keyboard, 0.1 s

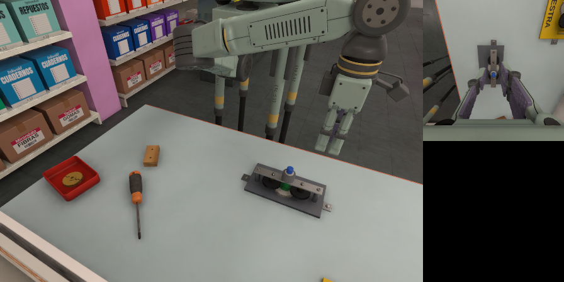R 245 320 402, 0 100 0, -45 0 -89, 29. Base. Camera 520, 0 63 78, 100 0 0

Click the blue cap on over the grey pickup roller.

esc
